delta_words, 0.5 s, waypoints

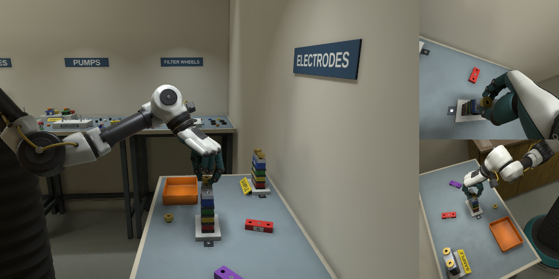R -9 292 714, 0 100 0, 92 0 -39, 18, tips 16 29 125, 24 61 126, 7 62 126, -9 40 60, -21 39 54. Base. Camera 432, 0 26 97, 100 0 0

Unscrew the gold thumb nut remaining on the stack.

R left 1 up 1 ccw 58 close 15t500516495i498490497m499494497r500501498l500501498 B500500500
